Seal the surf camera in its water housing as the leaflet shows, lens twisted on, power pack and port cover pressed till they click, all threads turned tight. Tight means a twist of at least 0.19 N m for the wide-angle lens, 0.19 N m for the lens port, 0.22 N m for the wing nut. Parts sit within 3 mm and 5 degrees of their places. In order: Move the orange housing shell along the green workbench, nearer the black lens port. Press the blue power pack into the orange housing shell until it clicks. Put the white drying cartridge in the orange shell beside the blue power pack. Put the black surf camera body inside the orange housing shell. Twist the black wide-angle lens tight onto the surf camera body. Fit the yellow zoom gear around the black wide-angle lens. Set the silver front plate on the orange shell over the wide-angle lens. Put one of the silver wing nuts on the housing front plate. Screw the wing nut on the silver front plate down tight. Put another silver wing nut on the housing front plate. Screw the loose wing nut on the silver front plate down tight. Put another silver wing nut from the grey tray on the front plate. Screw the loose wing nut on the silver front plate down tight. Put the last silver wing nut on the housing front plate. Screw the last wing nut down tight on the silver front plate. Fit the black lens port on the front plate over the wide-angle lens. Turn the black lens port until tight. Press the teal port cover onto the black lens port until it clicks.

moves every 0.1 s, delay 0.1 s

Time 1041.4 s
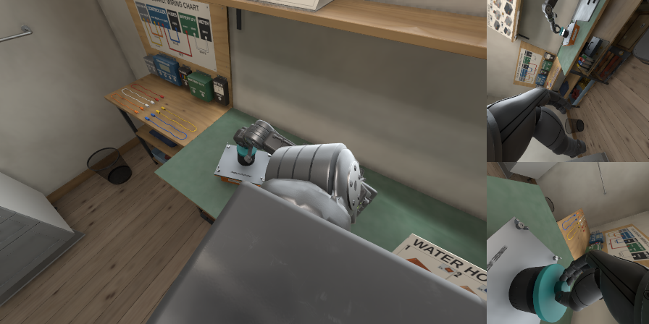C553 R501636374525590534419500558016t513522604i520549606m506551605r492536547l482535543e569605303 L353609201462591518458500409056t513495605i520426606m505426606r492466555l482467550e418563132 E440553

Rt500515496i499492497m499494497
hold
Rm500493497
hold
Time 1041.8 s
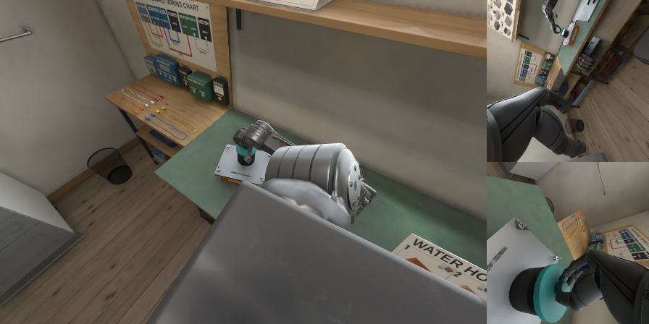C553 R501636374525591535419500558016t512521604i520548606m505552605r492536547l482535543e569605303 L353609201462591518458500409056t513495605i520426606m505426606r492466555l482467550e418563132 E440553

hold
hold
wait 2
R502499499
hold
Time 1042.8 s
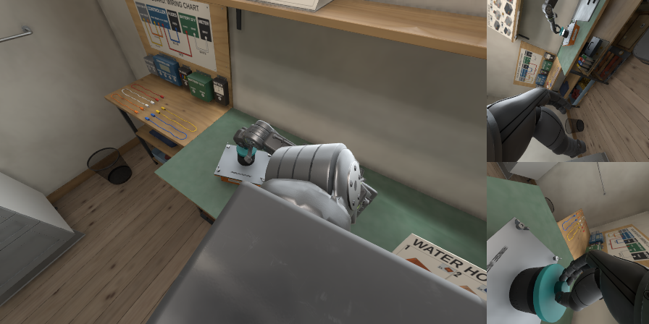C553 R501636374525591535419500558016t513521604i521548606m506551605r492536547l482535543e569605303 L353609201462591518458500409056t513495605i520426606m505426606r492466555l482467550e418563132 E440553

R502503498502499502500
R502505497503499503500
R502506497502499503500
R501506498501499502500
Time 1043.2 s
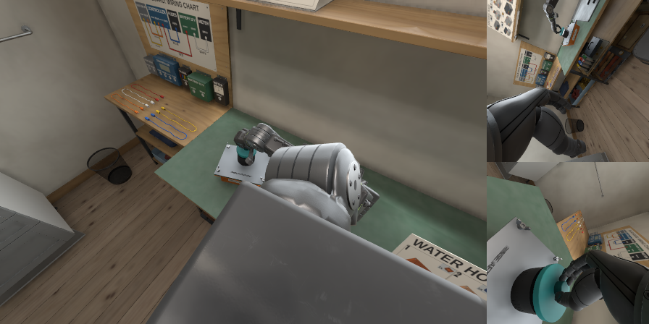C553 R501638374522590537418497557016t513521604i521548606m506551605r492536547l482535543e570606301 L353609201462591518458500409056t513495605i520426606m505426606r492466555l482467550e418563132 E440553

R501506499
R501506500
R501506500
R501506500
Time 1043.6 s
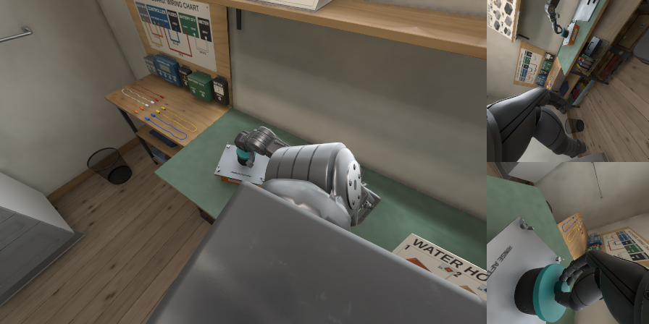C553 R501640373521590537418496557016t513521604i521548606m506551605r492536547l482535543e570606299 L353609201462591518458500409056t513495605i520426606m505426606r492466555l482467550e418563132 E440553

R501506500
R501505500
hold
hold
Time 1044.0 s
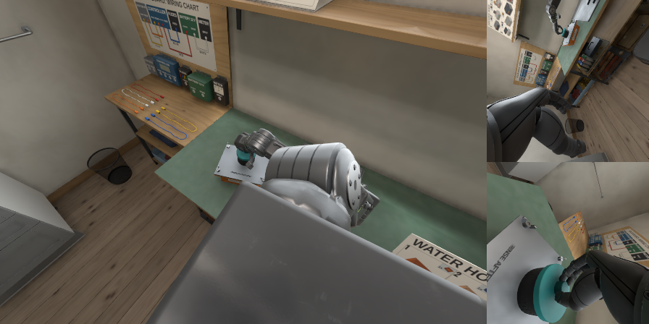C553 R501642374521590537418496557016t513521604i521548606m506551605r492536547l482535543e569607299 L353609201462591518458500409056t513495605i520426606m505426606r492466555l482467550e418563132 E440553

R501503500t503520494i497490496m499490495
R501504500t504529488i497486494m499486492
R501506500t504532486i497485493m499485491
R502507500
R502509500
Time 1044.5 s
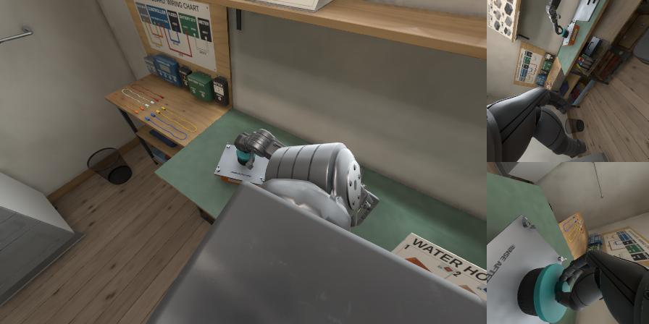C553 R501642374521590538418495557015t513522604i521548605m507551604r492536547l482535543e569607299 L353609201462591518458500409056t513495605i520426606m505426606r492466555l482467550e418563133 E440553

R502510500t505532486m495485492
R502511500t504532487i495486494m495487495
R502512500499500500500
hold
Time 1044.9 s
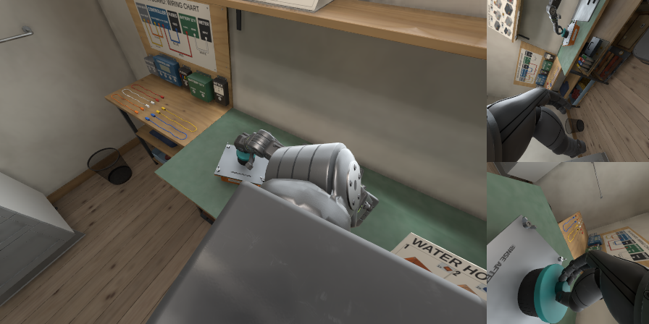C553 R501643374521590538418495557014t512522604i521546605m505551604r492536547l482535543e569607299 L353609201462591519458501409056t513495605i520426606m505426606r492466555l482467550e418563133 E440553

hold
hold
R503505502
R503500502t505525491i498490495m501489495
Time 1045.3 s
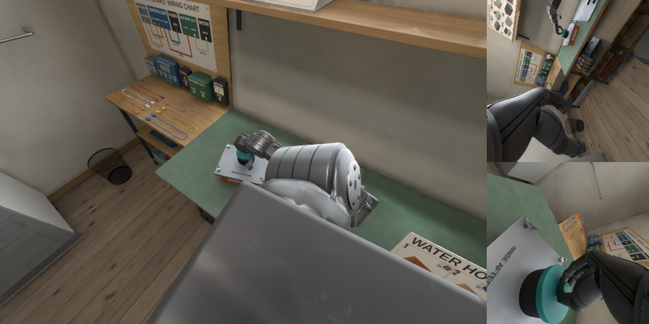C553 R500643374520590538418494557014t510522604i519546604m504551605r492536547l482535543e569607299 L353609201462590519458501409056t513495605i520426606m505426606r492466555l482467550e418563134 E440553

R503499502t501508498i499496498m500496498
Rt500499500i500500499m499500500
Rt499499500i500501500m499501500
Rt499498500m500502500
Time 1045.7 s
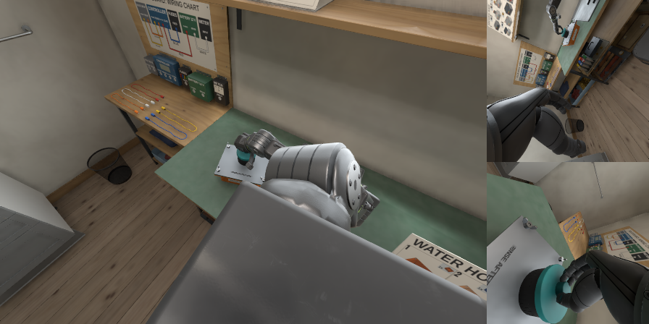C553 R501642373520591537418495557018t510520604i520548605m503552605r492536547l482535543e570607298 L353609201462591518458500409056t513495605i520426606m505426606r492466555l482467550e419563132 E440553

Rt499498500i500501500m500502500
Rt500495500i500507500m500506500r500499501l500499501
Rt501492500i501517500m501511500r500500503l500500502
Rt502494500i500520499r500499504l500499503
Rt502497500i500512500r500497504l501498505
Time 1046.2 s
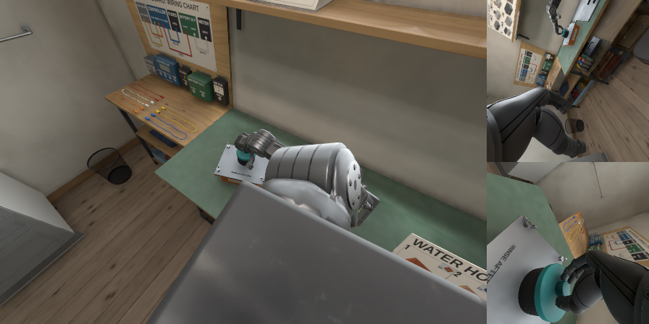C553 R501642374521590537418495557029t510516604i520555605m504559605r492536548l481535544e569607298 L353609201462591518458500409056t513495605i520426606m505426606r492466555l482467550e418563132 E440553

Rt502500500i500503500m501503500r500498505
Ri500498501l500500502
Rr500501503l500500501
Rr500500502l500500501
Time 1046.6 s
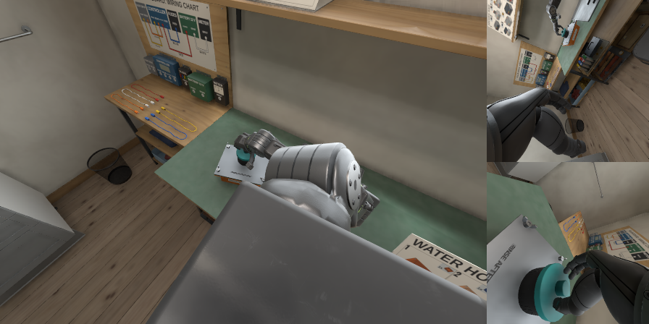C553 R501642374521590537418495557041t512513604i520567605m505565605r492533554l482533548e569607298 L353609201462591518458500409056t513495605i520426606m505426606r492466555l482467550e418563132 E440553

R501499500
Rl500500501
Rl500500501
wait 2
R501488500
R502474500
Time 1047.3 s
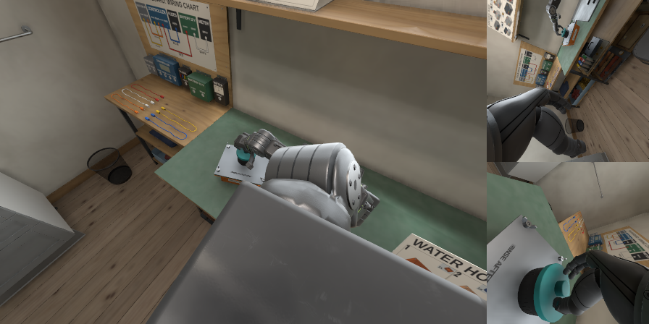C553 R501642374521590537418495557040t512513604i520566605m505566605r492533556l482533550e569607298 L353609201462591518458500409056t513495605i520426606m505426606r492466555l482467550e418563132 E440553

R505460500
R511452501t500497500i500503500m500503500
R521451501t500491500i500508500m500508500
R531455502t500486500i500514500m500514500
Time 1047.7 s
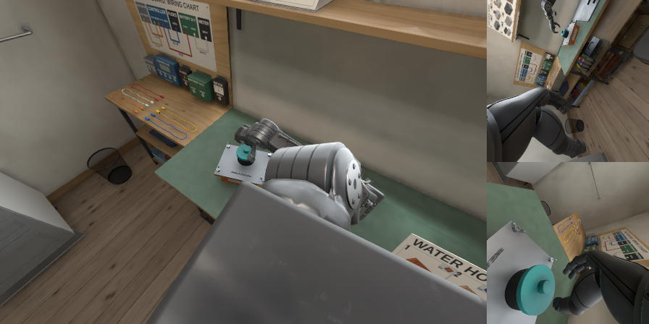C553 R503630374521590537418495557041t512513604i520566605m505566605r492534556l482533550e572603301 L353609201462591518458500409056t513495605i520426606m505426606r492466555l482467550e418563132 E440553

R539463503t500488500i500512500m500512500
R541471503
R535480503
R526487502
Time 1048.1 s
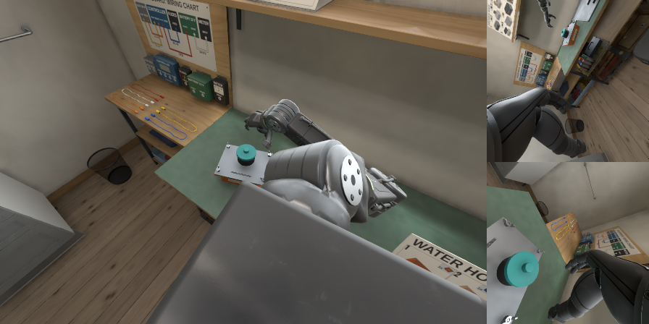C553 R514615375520591537418495556068t512499604i520580606m505580605r492534556l482533550e579596300 L353609201462591518458500409056t513495605i520426606m505426606r492466555l482467550e418563132 E440553

R515493502
R507497501
hold
hold
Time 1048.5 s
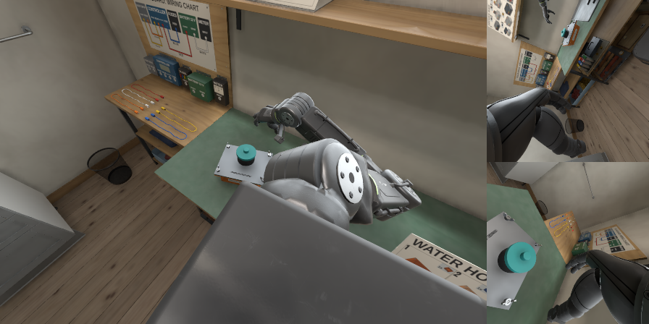C553 R521612375520591537418495557069t512498604i520580606m505580605r492534556l482533550e582593297 L353609201462591518458500409056t513495605i520426606m505426606r492466555l482467550e418563132 E440553

hold
hold
hold
hold
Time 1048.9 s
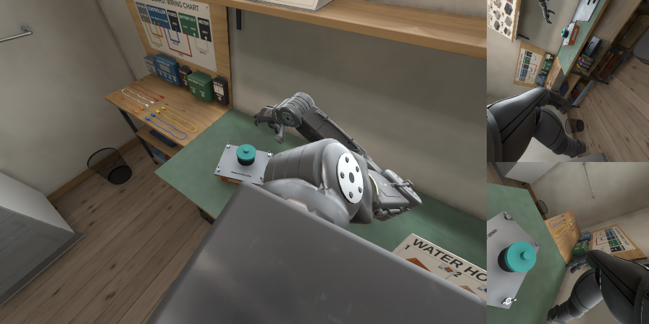C553 R521612375521590537418495557069t512498604i520580606m505580605r492534556l482533550e582593297 L353609201462591518458500409056t513495605i520426606m505426606r492466555l482467550e418563132 E440553

hold
hold
hold
hold
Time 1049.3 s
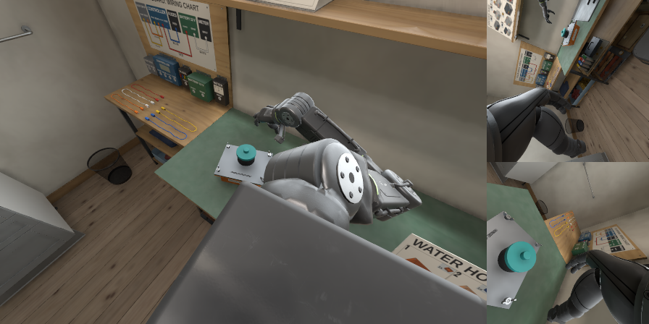C553 R521612375521590537418495557069t512498604i520580606m505580605r492534556l482533550e582593297 L353609201462591518458500409056t513495605i520426606m505426606r492466555l482467550e418563132 E440553

done
